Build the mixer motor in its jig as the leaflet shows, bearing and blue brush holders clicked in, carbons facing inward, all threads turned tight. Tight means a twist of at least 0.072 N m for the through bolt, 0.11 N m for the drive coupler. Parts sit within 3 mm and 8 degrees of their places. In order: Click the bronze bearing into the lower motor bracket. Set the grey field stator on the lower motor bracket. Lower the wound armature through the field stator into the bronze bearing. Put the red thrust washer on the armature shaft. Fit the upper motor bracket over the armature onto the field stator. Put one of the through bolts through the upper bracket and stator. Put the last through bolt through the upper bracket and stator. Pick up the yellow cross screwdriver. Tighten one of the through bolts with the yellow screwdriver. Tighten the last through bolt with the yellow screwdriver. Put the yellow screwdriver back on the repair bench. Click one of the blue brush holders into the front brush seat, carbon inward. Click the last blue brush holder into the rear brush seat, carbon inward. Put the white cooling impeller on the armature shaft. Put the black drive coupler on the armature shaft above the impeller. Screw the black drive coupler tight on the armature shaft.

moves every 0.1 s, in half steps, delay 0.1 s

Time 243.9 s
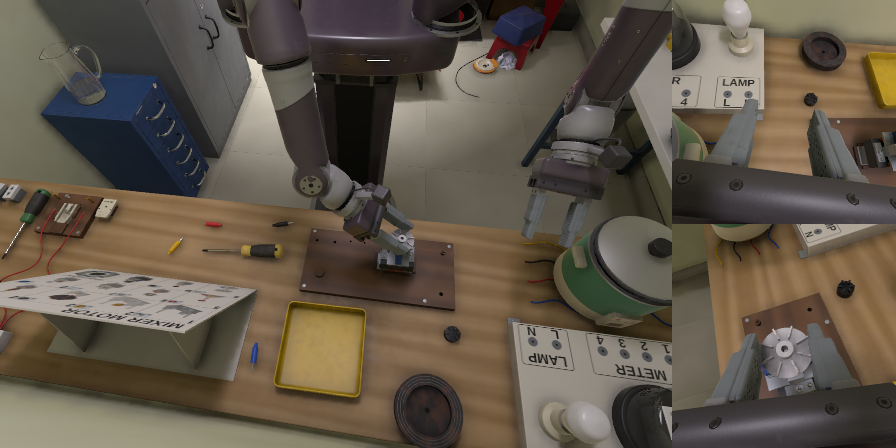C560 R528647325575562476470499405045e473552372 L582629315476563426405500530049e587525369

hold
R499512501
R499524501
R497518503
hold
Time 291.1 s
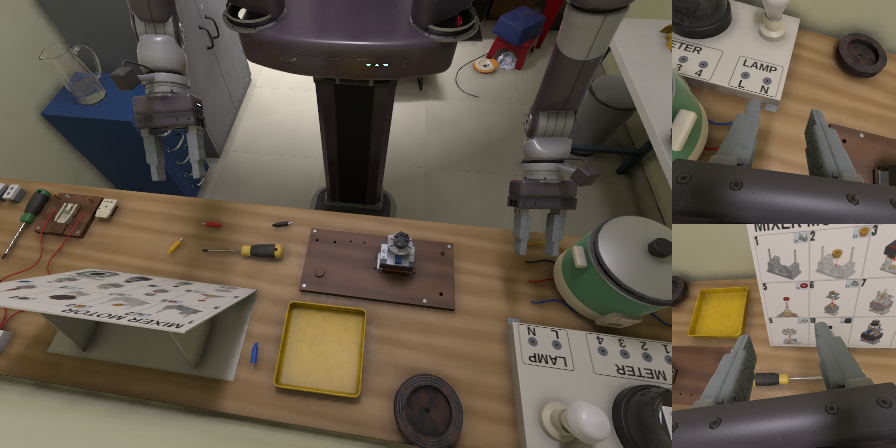C560 R427609336503563422400500496058e440510406 L584642315496563422400500505044e574539377

hold
hold
hold
hold
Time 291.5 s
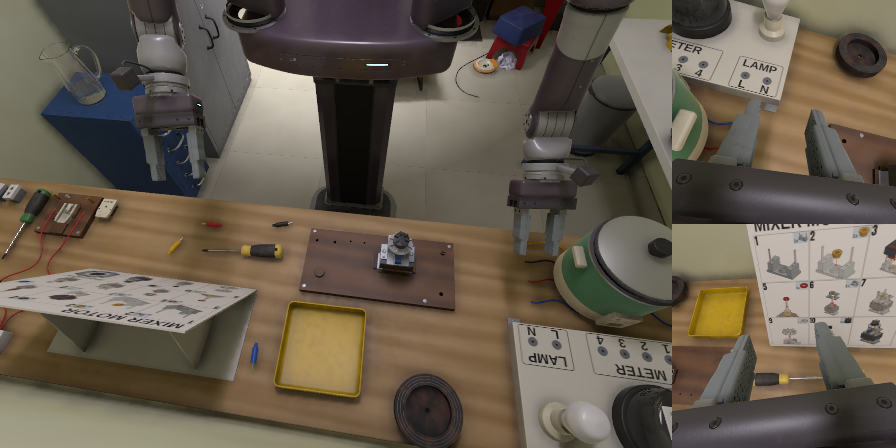C560 R427609336503563422400500496058e440510406 L583642315496563422400500505044e574539377

hold
hold
hold
hold
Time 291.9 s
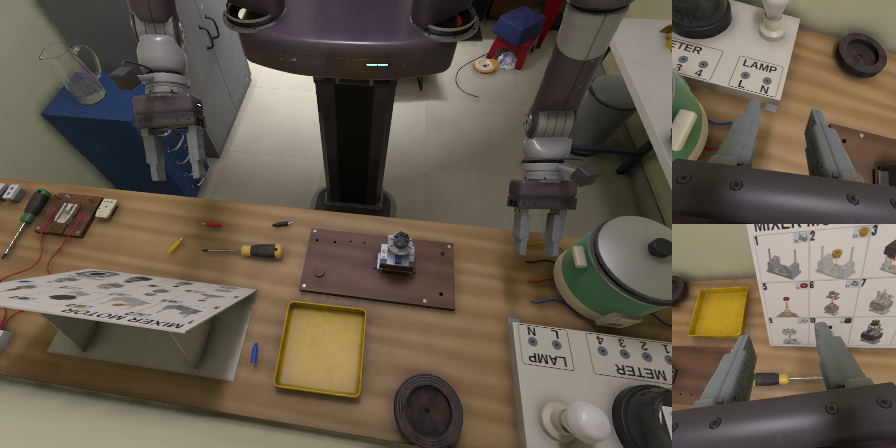C560 R427609336503563422400500496058e440510406 L583642315496563422400500505044e574539377

done
